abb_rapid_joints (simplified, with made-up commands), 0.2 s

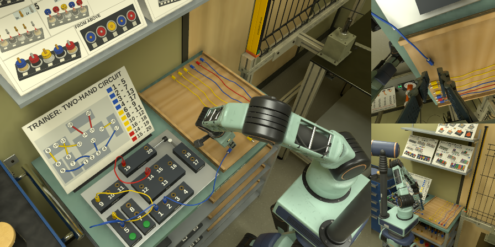R joints -62 46 -46 123 11 36 106, 391 27 82, -3 -46 -89, 100 -6 0, 23. Torso joints 387. Base. Camera -25 697 1208, 42 -44 -80, -71 -71 1
MoveAbsJ [-62.0,45.7,-46.4,122.6,11.0,35.8,105.8], v10, fine, tool0;
g_MoveTo 23.2;
Set_torso [386.8];
Set_base [0.0,0.0,0.0];

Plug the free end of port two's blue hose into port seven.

MoveAbsJ [-62.4,47.7,-46.3,122.5,11.5,35.1,106.4], v50, fine, tool0;
Set_base [0.0,0.1,0.0];
